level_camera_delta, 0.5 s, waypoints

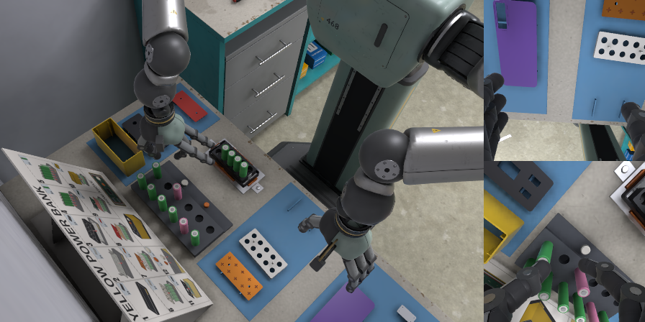R -119 866 538, 1 100 0, 100 -1 1, 28, tips 0 -24 145, 23 99 132, 0 22 147, -23 100 132. L 221 812 293, 0 100 0, -69 0 72, 123, tips 0 71 145, 23 -69 147, 0 -69 147, -23 -69 147. Base. Camera 968, 5 85 52, 100 -6 0

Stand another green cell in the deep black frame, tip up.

R472531491500504501500t500500500i500503497m500500500r500503497 L500500500500500500499t500500500m500500500
